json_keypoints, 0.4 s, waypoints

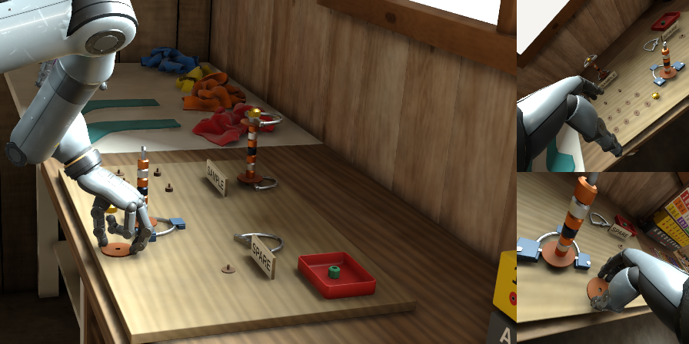R 457 -30 38, -1 0 -100, 84 -54 -1, 40, tips 17 17 124, 26 73 125, 6 75 125, -13 40 67. L 441 300 240, -1 0 -100, -99 16 1, 96, tips 17 13 122, 29 -106 123, 6 -107 125, -18 -107 121. Base. Camera 116 -1359 630, 39 87 -32, 92 -39 7
{"right": {"points": [458.5, -30.3, 157.9, 431.9, -13.8, 38.3, 482.8, -46.0, 37.6], "thumb": [16.8, 17.4, 124.0], "index": [25.9, 72.9, 125.1], "middle": [5.6, 75.4, 124.8], "ring": [-13.1, 40.4, 67.1]}, "left": {"points": [442.1, 300.2, 360.2, 383.8, 309.7, 240.8, 498.2, 290.9, 239.7], "thumb": [16.9, 12.7, 121.9], "index": [29.1, -106.0, 123.5], "middle": [5.6, -106.9, 124.6], "ring": [-18.0, -107.0, 121.0]}, "base": [0.0, 0.0, 0.000]}

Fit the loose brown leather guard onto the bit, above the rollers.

{"right": {"points": [458.5, -30.3, 157.2, 434.6, -15.6, 37.5, 479.8, -44.2, 36.9], "thumb": [16.8, 22.5, 124.0], "index": [25.3, 67.7, 124.6], "middle": [5.6, 74.3, 124.3], "ring": [-13.1, 39.6, 66.7]}, "left": {"points": [442.3, 300.2, 360.1, 383.9, 309.7, 240.7, 498.4, 291.0, 239.6]}}
